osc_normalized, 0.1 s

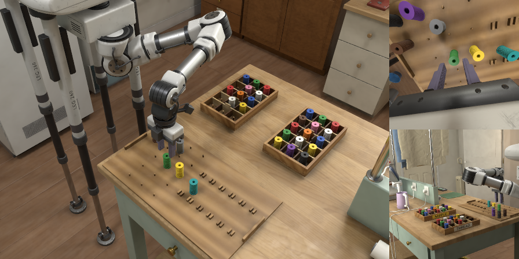R 592 -104 986, -1 0 -100, 100 1 -1, 38. Base. Camera 1236 -663 1874, -50 53 -69, 73 69 1

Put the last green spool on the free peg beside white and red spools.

[0.000, -0.002, -0.044, 0.000, 0.000, 0.000, 0.31, 0.000, 0.000, 0.000]
